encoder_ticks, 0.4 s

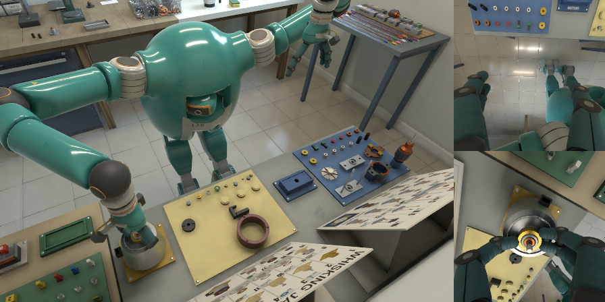R joints 116 91 -90 106 -78 81 10, 486 -347 85, -1 0 -100, -87 -49 1, 28, tips 0 -24 129, 12 21 130, -12 22 130. L joints 110 116 -38 134 -42 109 -31, 258 314 274, 0 0 -100, 0 -100 0, 126, tips 0 75 145, 12 -74 147, -12 -74 147. Torso joints 388. Base. Camera 849 -295 709, -61 32 -72, 46 89 1
3363,3087,1022,3259,1166,2969,2157,28,0,-24,129,12,21,130,-12,22,130,3304,3365,1619,3577,1567,3283,1693,126,0,75,145,12,-74,147,-12,-74,147,388,0,0,2048

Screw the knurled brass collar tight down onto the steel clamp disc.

3376,3086,999,3259,1164,2958,2444,13,0,-16,125,12,14,127,-12,14,127,3302,3365,1617,3578,1565,3280,1692,126,0,75,145,12,-74,147,-12,-74,147,389,0,0,2048
